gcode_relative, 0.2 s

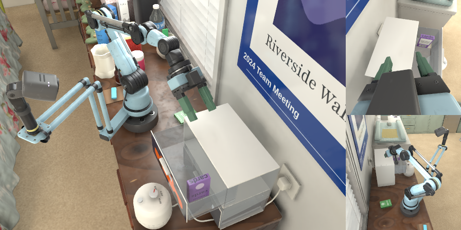R 329 -142 316, 67 -37 -65, -38 -91 13, 67. Camera 536 -721 937, -32 62 -72, 90 44 -2

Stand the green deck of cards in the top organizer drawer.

G91 G1 X-26.2 Y43.8 Z-16.4 A1.0 B8.2 C8.9 S84.2
